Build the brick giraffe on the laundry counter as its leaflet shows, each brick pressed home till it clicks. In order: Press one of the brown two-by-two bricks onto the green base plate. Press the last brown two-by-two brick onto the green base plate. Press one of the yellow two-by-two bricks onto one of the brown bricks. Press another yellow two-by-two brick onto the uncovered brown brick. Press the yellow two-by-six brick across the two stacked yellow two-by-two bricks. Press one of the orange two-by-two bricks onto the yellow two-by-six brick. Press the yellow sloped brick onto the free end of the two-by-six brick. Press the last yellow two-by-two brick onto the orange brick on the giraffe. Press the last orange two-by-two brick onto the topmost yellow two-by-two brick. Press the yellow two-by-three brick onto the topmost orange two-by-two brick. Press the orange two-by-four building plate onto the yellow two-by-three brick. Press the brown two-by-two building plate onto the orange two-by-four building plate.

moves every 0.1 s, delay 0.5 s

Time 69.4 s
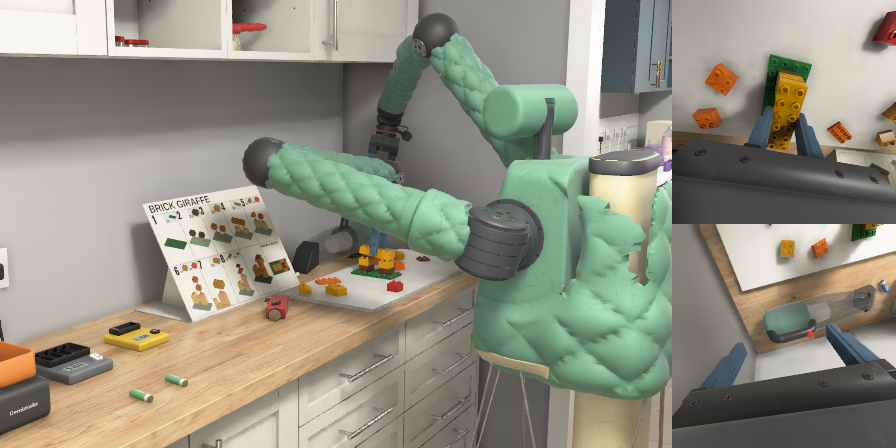C510 R533587908483598494449486415110e565483795 L529631829489599498446492416030e463557728

hold
L501506499
L501501499500500500520
L501500499
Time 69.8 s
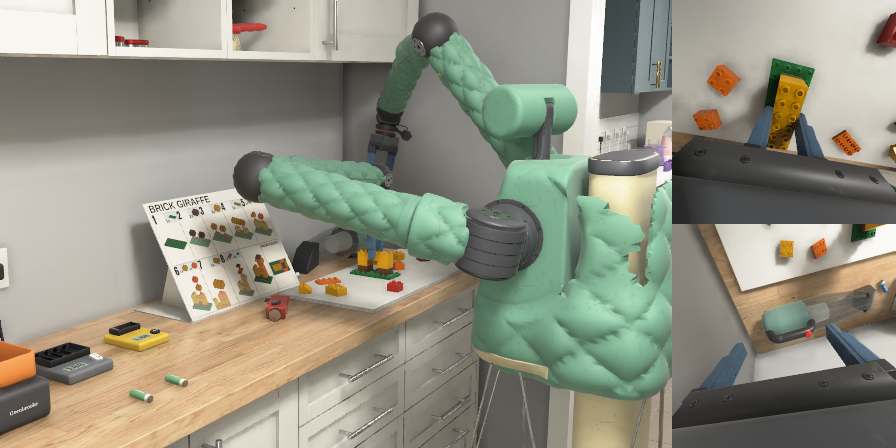C510 R532587907483598494449487415110e565483795 L528633828500600501446500416031e459563724

hold
hold
L502497498
L502486499500499500500
